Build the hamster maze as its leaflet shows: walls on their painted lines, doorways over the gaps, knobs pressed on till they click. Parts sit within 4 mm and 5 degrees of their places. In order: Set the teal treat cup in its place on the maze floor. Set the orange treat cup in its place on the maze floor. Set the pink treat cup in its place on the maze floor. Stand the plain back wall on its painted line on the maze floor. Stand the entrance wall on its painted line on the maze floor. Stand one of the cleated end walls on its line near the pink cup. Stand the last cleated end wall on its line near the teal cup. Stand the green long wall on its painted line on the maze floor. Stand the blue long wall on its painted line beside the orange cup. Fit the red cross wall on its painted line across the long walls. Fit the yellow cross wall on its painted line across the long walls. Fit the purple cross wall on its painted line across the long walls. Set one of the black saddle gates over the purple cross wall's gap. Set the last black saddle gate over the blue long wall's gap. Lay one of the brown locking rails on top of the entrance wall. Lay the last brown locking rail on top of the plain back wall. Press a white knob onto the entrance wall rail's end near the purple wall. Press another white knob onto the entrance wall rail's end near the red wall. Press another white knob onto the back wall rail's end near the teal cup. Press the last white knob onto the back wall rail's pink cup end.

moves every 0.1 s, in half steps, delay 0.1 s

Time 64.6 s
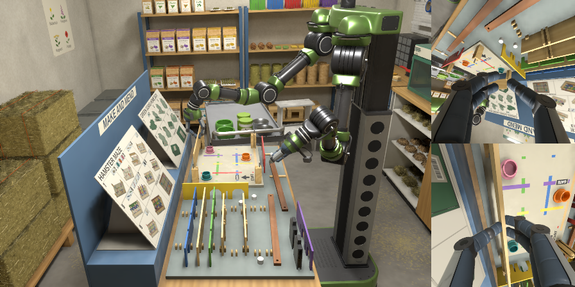C524 R471672659517599498599483497000t500492644i512508646m488508646e559629689 L550650544453573550433508426013t500515646i512486646m488485647e620665585

R503510503
R503522503499500501500
R503540503
R501548501
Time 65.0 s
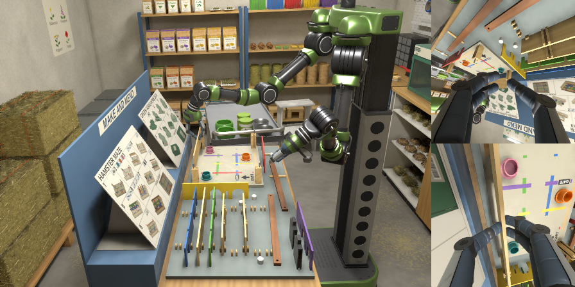C524 R471674659517599498599483497000t500492644i512508646m488508646e559629690 L550650544453573550433508426013t500515646i512486646m488485647e620665585

R501554501
R503552503
R503544503500500503500
R501534501500500506500
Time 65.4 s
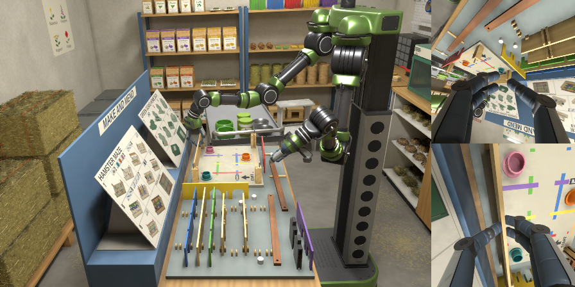C524 R471684659516599498599483497000t500492644i512508646m488508646e560630690 L550650544453573550433508426013t500515646i512486646m488485647e620665585

R501522501
R500512503t500528483i500471482m500470481
hold
hold
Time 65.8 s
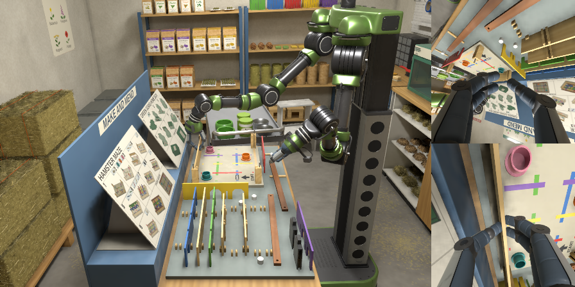C524 R471688659514599498599486497000t500492644i512508646m488508646e561632690 L550650544453573550433508426013t500515646i512486646m488485647e620665585

R500500503
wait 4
Rt500515493i500484493m500484492
R500498503t500501500i500499500m500499500
Rt500498500i500501500m500501500
Rt500497500i500502500m500502500
Rt500497499i500502499m500502499
